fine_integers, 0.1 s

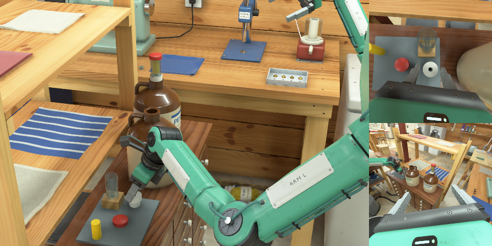R 393 -543 437, 80 48 -36, 59 -76 28, 110. L 709 47 58, 45 -5 -89, -13 -99 -1, 54. Base. Camera 268 1175 928, 22 -85 -48, -97 -25 0
39296,-54328,43662,-22694,-10252,-16899,11000,70877,4730,5751,30289,-2066,7333,5377,0,0,0

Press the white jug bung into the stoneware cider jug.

39272,-54320,43633,-22693,-10267,-16911,11000,70916,4678,4812,30344,-1984,7335,5189,3,-7,-3
